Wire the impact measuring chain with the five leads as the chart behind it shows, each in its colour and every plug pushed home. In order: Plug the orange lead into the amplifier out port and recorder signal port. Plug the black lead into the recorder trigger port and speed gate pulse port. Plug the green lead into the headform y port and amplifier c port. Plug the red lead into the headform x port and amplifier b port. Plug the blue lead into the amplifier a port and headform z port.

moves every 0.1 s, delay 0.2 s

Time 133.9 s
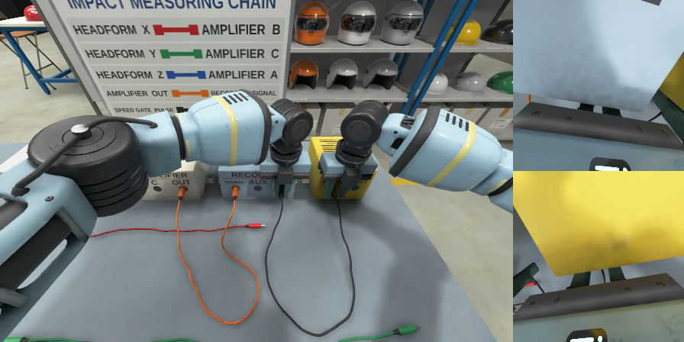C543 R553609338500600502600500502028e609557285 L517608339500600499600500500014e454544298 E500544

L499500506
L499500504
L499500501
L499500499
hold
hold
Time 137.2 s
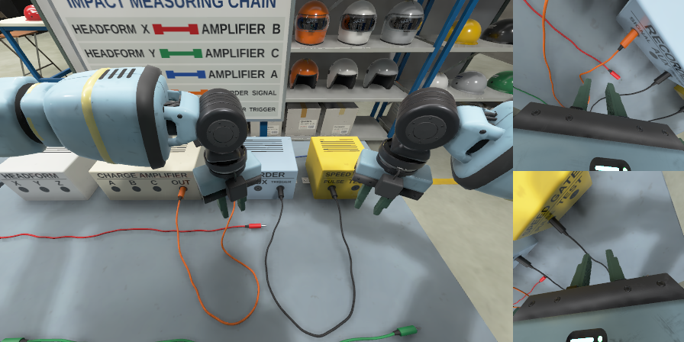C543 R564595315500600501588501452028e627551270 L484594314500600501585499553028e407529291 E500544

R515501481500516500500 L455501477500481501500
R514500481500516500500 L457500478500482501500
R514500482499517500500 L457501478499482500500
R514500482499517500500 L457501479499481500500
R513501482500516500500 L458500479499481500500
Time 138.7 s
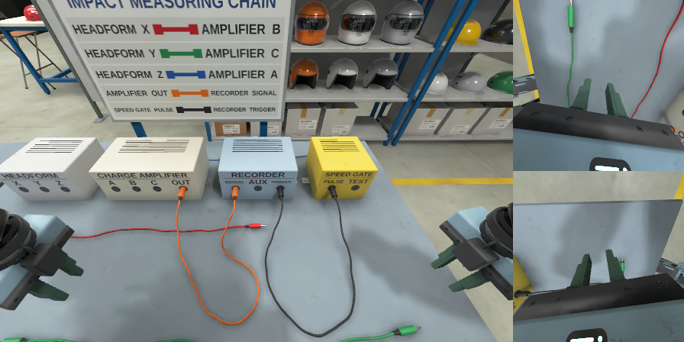C543 R587601283500600501519501402028e646548233 L419600281500600501503499600028e357541235 E500544

hold
L500500501500500500500
hold
B499501500
B497505500
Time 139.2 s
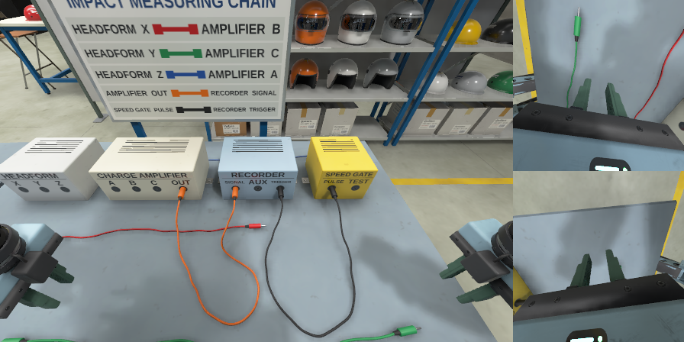C543 R589603280500600501515501401028e647547229 L416602280500600500498500600028e356543231 E500544

B492512500
L499500499 B487520500
B482526500
B480530500
B480530500
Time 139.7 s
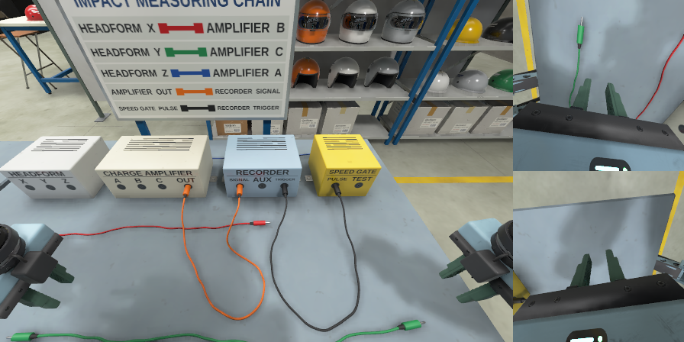C543 R589603280500600501515501401028e646547228 L416602279500600500498500600028e356543231 E500544

R500501500 B482527500
B486522500
B491514500
B496506500
hold
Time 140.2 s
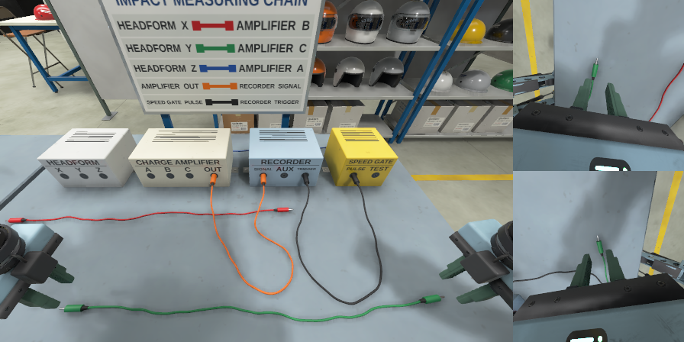C543 R589603281500600501515501401028e647547229 L416602280500600500499500600028e356543231 E500544

hold
hold
hold
hold
hold
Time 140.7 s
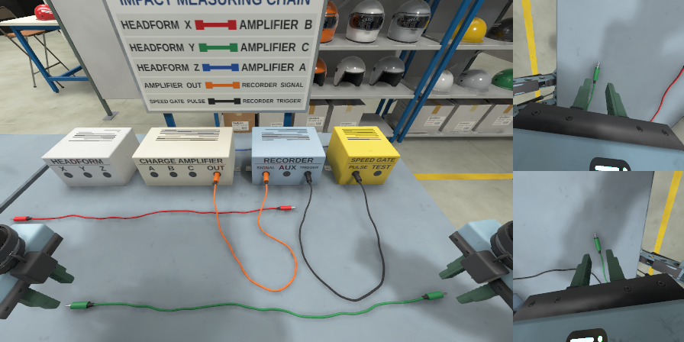C543 R589603280500600501515501401028e647547229 L416602280500600500499500600028e356543231 E500544

hold
R500508501 L501509499500499500500
R500517501 L502518498
R499523501499500500500 L502524497500499500500
R499524501 L502525497500498500500
R499523501 L501525498
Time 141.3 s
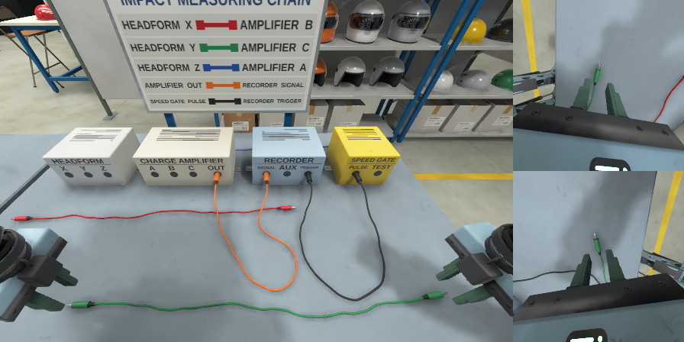C543 R589608281500600501515501401028e646549230 L417607279500600500498500600028e357544232 E500544

R500521501 L501522500
R500517501 L501517500
R500512500 L500511500
R500506499 L499506500
hold
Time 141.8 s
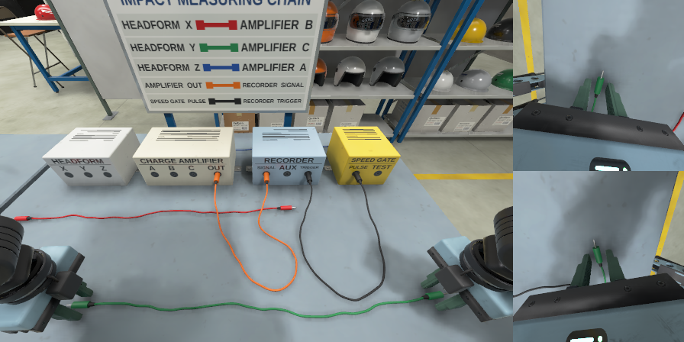C543 R589619281500600500515500401028e646551231 L417618278500600500496500600028e357546234 E500544

R500503500500500500473 L499505500500500500472
hold
hold
hold
hold
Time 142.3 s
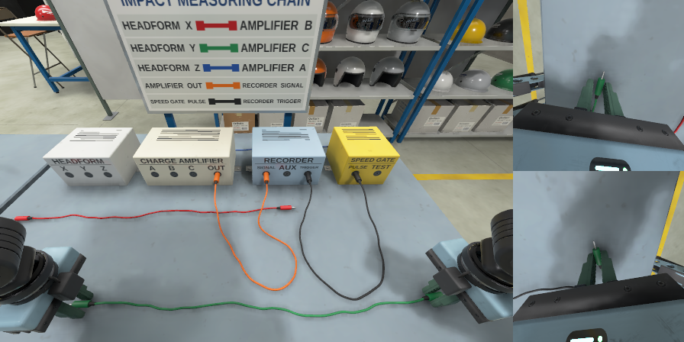C543 R589619281500600500515500401011e646551231 L417618279500600500496500600012e357546235 E500544

hold
R499497503500499500500 L500499503500501500500
R498488505500498500500 L501489504500502500500
R496475506500497500500 L504476507500504500500
R493465508500495500500 L507466509500505500500
R490465510500493500500 L509466511500508500500
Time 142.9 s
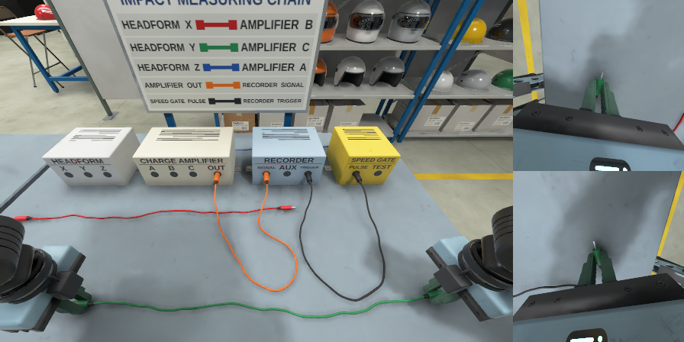C543 R589615282500600500517500401011e646551232 L418615279500600500498500600011e357545234 E500544

R488472512500489500500 L511472514500512500500
R486478513500487500500 L513478516500515500500
R484481514500486500500e492498525 L516481517500517500500e511483525
R483482515500485500500 L517482518500517500500
R482483515500485500500 L517482519500517500500
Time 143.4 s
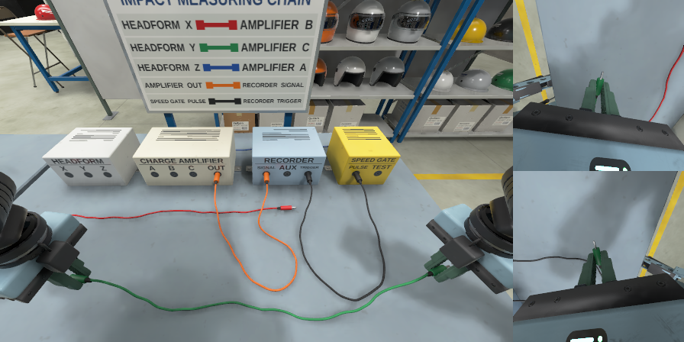C543 R583601287500600500532500405011e644550240 L423601286500600500516500599011e359540242 E500544

R482484515500485500500 L517484519500517500500
R482483515500485500500 L517484519500517500500
R484485513500487500500 L516485517500515500500
R487488511500490500500 L513488514500512500500
R492492507500493500500 L508492509500507500500
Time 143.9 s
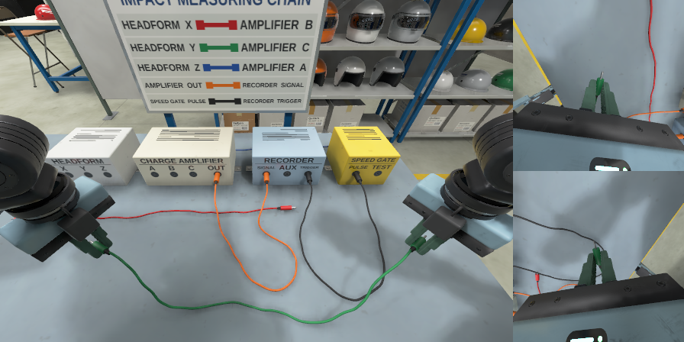C543 R574591296500600500557500418011e638550255 L432591296500600500546500589011e366533256 E500544

R496497503 L503497504500503499500
hold
hold
hold
hold
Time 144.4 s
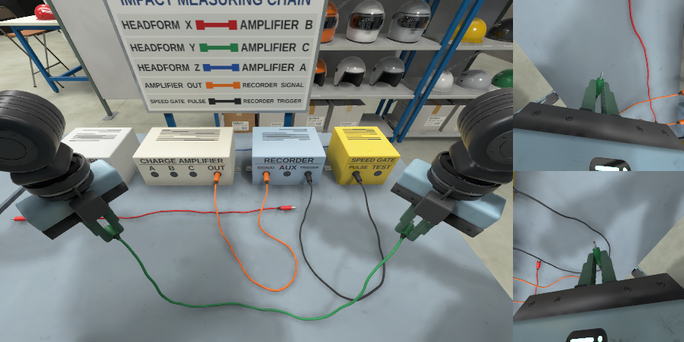C543 R570588299500600500566500425011e634549260 L436588300501600500557500582011e369531260 E500544

hold
R501500500
hold
R501500501
hold
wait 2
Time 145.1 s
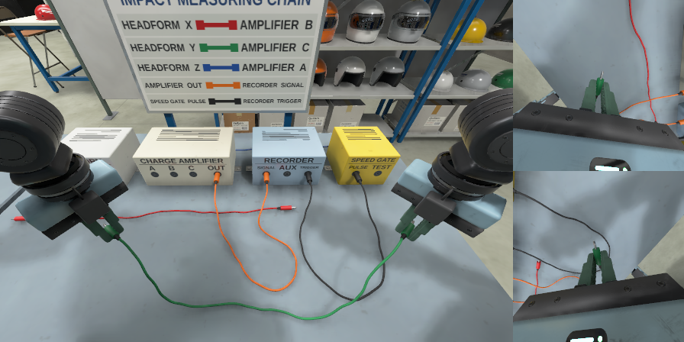C543 R570588299500600500566500425011e634549260 L436588300501600500557500582011e369531260 E500544

B501503500
B503508500
R499500500 L499500500 B506513500
L498500500500500500500 B508519500
B510524500
B511528500
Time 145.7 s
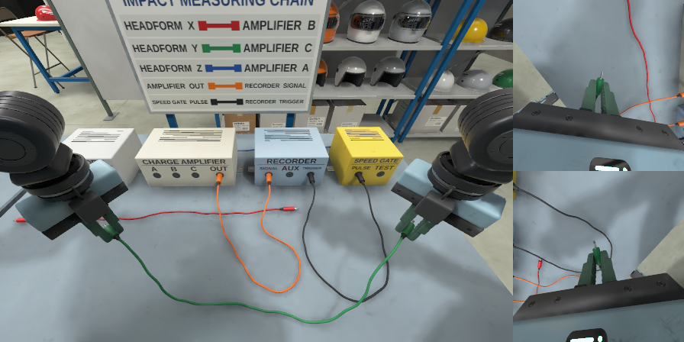C543 R570588299500600500566500425011e633549261 L436588300500600500557500582011e368531261 E500544

B513531501
B514534501
L500501501 B514536500
B514536500
B514536500
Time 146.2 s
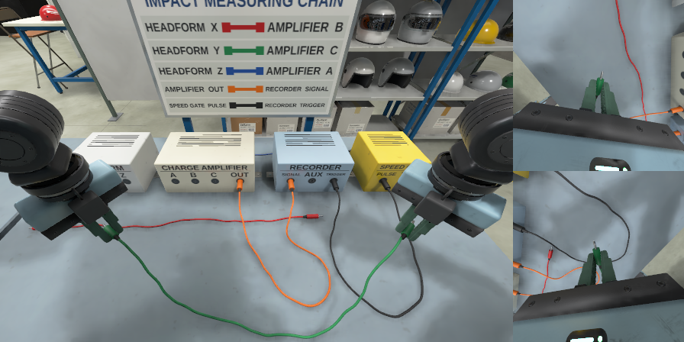C543 R570588299500600500566500425011e632549261 L435588300500600500557500582011e367531261 E500544

B514534500
B513532500
B512529501
B511526501
B509522500
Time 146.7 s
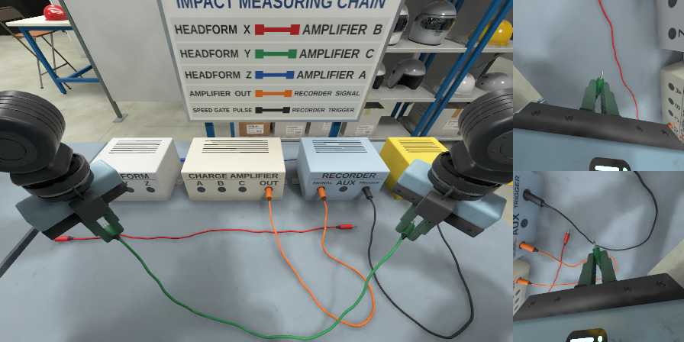C543 R570588299500600500566500425011e635549260 L436588300500600500557500582011e370531260 E500544

B506516500
B504511500
hold
hold
hold
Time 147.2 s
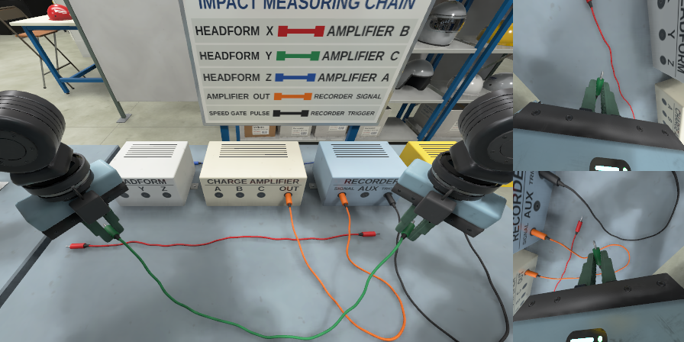C543 R570588299500600500566500425011e635549260 L436588300500600500557500582011e370531260 E500544

hold
hold
R491501503500496500500 L497501503500504500500
R482502506500492500500 L495502507500509500500
R472503509500488500500 L492503511500514500500
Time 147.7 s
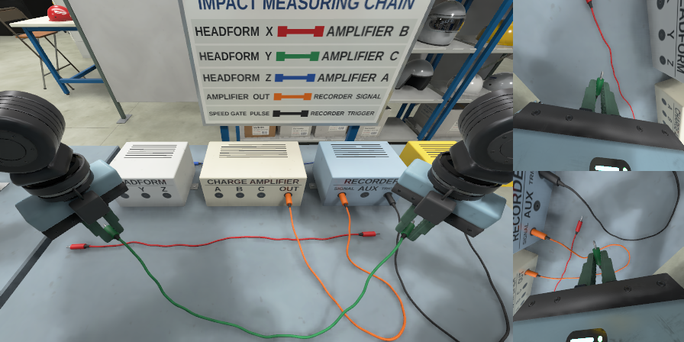C543 R570588299500600500566500425011e635549260 L436588300500600500557500582011e369531260 E500544

R467504511500486500500 L490504512500517500500
R465505512500485500500 L490504512500518500500
R465505511500484500500 L491504512500518500500
R466504511501483500500 L491504512500519500500
R467505511501484501500 L491505512501519500500
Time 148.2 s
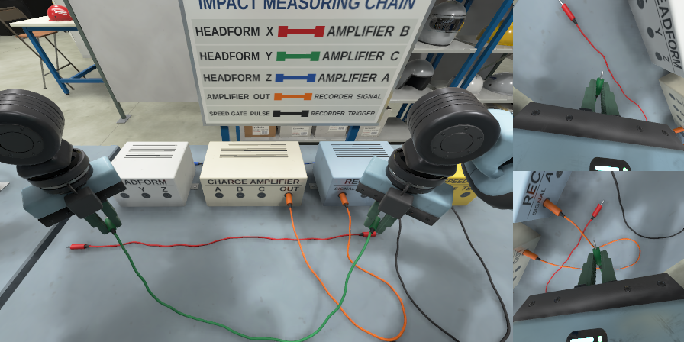C543 R556590304500600500581499441011e624551273 L432590305500600500576500565011e369533260 E500544

R465506511500484501500e471501521 L489506513501518500500e501501499
R462508512500484500500e467501522 L488508515500518500500
R460509513501484500500e465502521 L487509516500519500500
R461511513500484500500 L488511515500519500500
R465511513500485501500 L490511514501518500500
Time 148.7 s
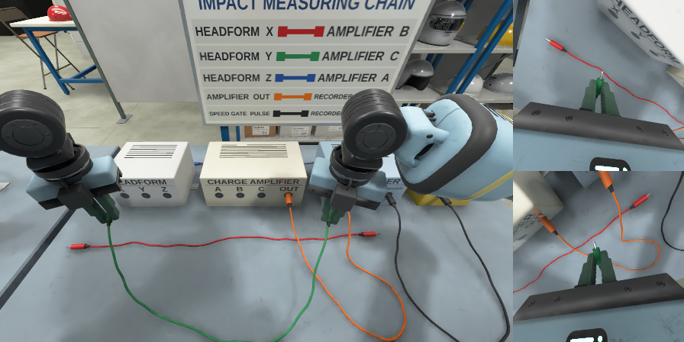C543 R537593310500600500595500468011e608553286 L426593312500600500594500535011e369534261 E500544

R469512513500486501500 L492511514501517501500
R476512515501489500500 L493511514500513501500
R483512516501492500500 L494511516500508500500
R488511518 L496511518500505500500
R492510517500498500500 L498511517500503500500
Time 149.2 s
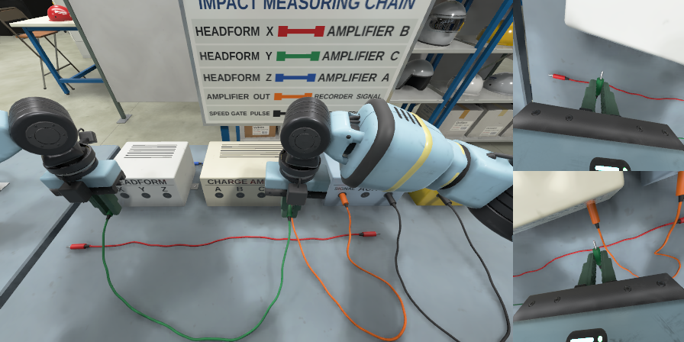C543 R518600319501600500600499496011e589556294 L420599321500600500600500503011e371537263 E500544

R496506511 L499507511
hold
R500500500
hold
hold
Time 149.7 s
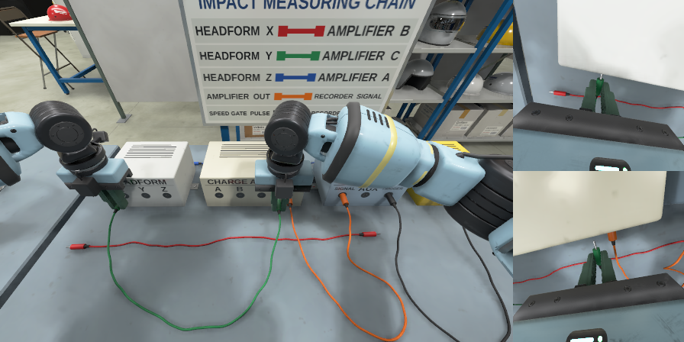C543 R515604324501600500600499499011e586557295 L419603327500600500600500499011e373539266 E500544

hold
hold
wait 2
R492503501500499500500 L508503500
R485507503 L515507501e508498510
R482509503 L519509501500499500500
